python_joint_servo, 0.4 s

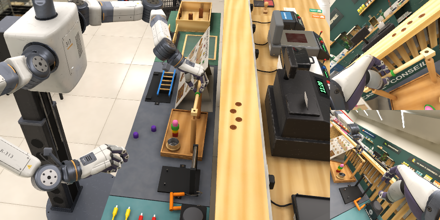R joints 35 114 -73 113 33 45 45, 398 -420 1112, 49 42 -77, 59 49 64, 30, tips 15 24 124, 24 69 125, 7 69 125, -10 41 66, -21 39 60. L joints 81 34 -93 108 32 -73 84, 606 75 1051, 21 -4 -98, -98 1 -21, 8, tips 15 -36 124, 24 -58 125, 6 -59 125, -10 -42 56, -22 -42 51. Torso joints 795. Camera 659 -1074 1887, -13 76 -64, 99 15 -2
right.servo_j([0.603, 1.995, -1.282, 1.974, 0.573, 0.781, 0.786])
right.gripper.move(0.030)
right.move_thumb(0.015, 0.024, 0.124)
right.move_index(0.024, 0.069, 0.125)
right.move_middle(0.007, 0.069, 0.125)
right.move_ring(-0.010, 0.041, 0.066)
right.move_little(-0.021, 0.039, 0.060)
left.servo_j([1.419, 0.597, -1.618, 1.883, 0.565, -1.271, 1.468])
left.gripper.move(0.008)
left.move_thumb(0.015, -0.036, 0.124)
left.move_index(0.024, -0.058, 0.125)
left.move_middle(0.006, -0.059, 0.125)
left.move_ring(-0.010, -0.042, 0.056)
left.move_little(-0.022, -0.042, 0.051)
torso.move(0.795)

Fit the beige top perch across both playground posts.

right.gripper.move(0.031)
right.move_middle(0.006, 0.069, 0.125)
left.servo_j([1.396, 0.596, -1.625, 1.877, 0.536, -1.259, 1.480])
left.gripper.move(0.000)
left.move_thumb(0.016, -0.052, 0.118)
left.move_index(0.023, -0.050, 0.122)
left.move_middle(0.005, -0.052, 0.122)
left.move_little(-0.022, -0.042, 0.050)
